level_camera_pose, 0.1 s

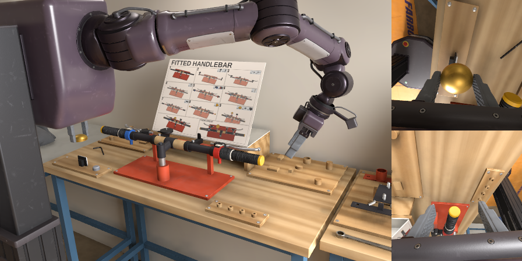R 245 384 947, -47 86 16, -33 0 -94, 70. L -452 431 1279, 0 100 0, 48 0 88, 53. Base. Camera 545, -2 32 95, 100 5 0
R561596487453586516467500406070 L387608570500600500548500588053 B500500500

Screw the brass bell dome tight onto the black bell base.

R561596487452586516467500406070 L398602565500600500525500597043
